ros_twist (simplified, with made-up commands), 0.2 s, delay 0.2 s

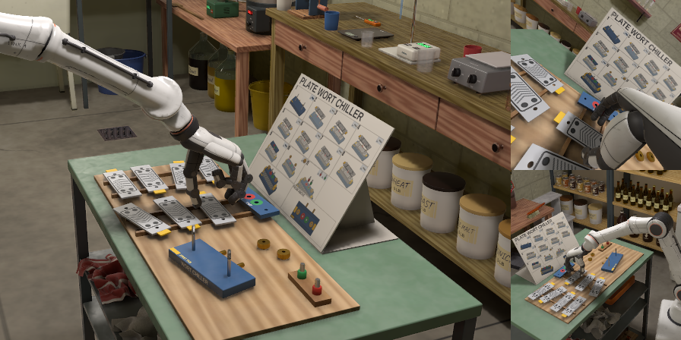R 709 -175 54, -1 1 -100, 93 -36 -1, 61, tips 21 25 176, 33 108 178, 9 107 177, -14 57 94, -31 56 84. Base. Camera -363 -1322 806, 66 63 -40, 70 -72 3

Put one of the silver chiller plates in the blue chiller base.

twist: {linear: {x: 0.000, y: 0.001, z: -0.019}, angular: {x: 0.00, y: 0.00, z: 0.00}}
gripper: {position: 0.061}
thumb: {thumb_x: 0.000, thumb_y: 0.000, thumb_z: 0.000}
index: {index_x: 0.000, index_y: 0.000, index_z: 0.000}
middle: {middle_x: 0.000, middle_y: 0.000, middle_z: 0.000}
ring: {ring_x: 0.000, ring_y: 0.000, ring_z: 0.000}
little: {little_x: 0.000, little_y: 0.000, little_z: 0.000}
cmd_vel: {linear: {x: 0.000, y: 0.000}, angular: {z: 0.00}}
